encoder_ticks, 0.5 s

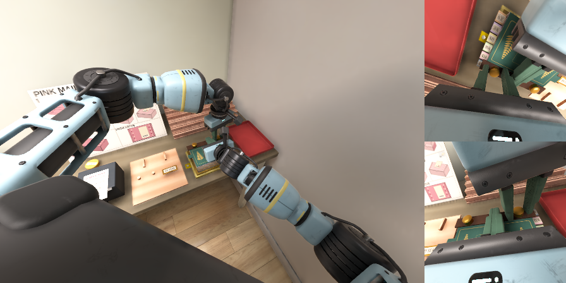R joints 80 0 -73 79 8 -35 42, 583 200 73, 63 69 -36, 74 -67 2, 0. L joints 122 24 -106 70 -83 77 -76, 616 169 75, 0 0 -100, -86 51 0, 29. Torso joints 373. Base. Head 22 47. Camera 196 28 515, 64 26 -73, 37 -93 0
2958,2052,1213,2950,2141,1647,2530,0,3435,2320,843,2847,1105,2922,1189,29,373,0,0,2048,2297,2583

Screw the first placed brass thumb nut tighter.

2962,2045,1190,2909,2178,1637,2519,0,3432,2316,843,2834,1108,2923,1307,0,372,0,0,2048,2296,2582
